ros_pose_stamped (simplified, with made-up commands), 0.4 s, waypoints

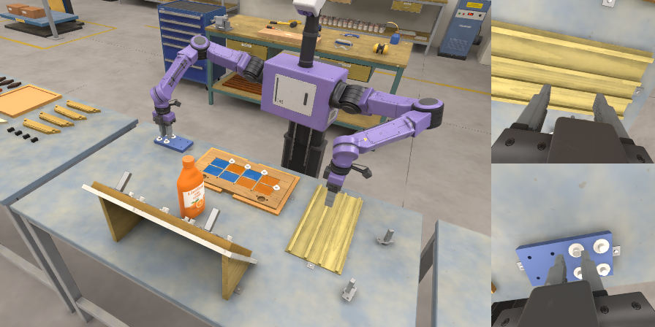R 473 -466 60, 0 1 -100, 14 -99 -1, 25. L 440 350 108, 0 0 -100, -99 -14 0, 67. Base. Camera 1292 537 865, -66 -44 -61, -58 82 4
right_pose: {position: {x: 0.4734, y: -0.4656, z: 0.0597}, orientation: {x: -0.997, y: -0.071, z: 0.000, w: 0.005}}
right_gripper: {position: 0.0251}
left_pose: {position: {x: 0.4405, y: 0.3498, z: 0.1080}, orientation: {x: 0.755, y: -0.655, z: 0.000, w: 0.000}}
left_gripper: {position: 0.0667}
base: {forward: 0.0000, left: 0.0000, turn_left: 0.000}

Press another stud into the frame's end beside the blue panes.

right_pose: {position: {x: 0.4742, y: -0.4701, z: 0.0574}, orientation: {x: -0.997, y: -0.071, z: -0.006, w: 0.000}}
left_pose: {position: {x: 0.4405, y: 0.3500, z: 0.1082}, orientation: {x: 0.756, y: -0.655, z: -0.002, w: -0.001}}
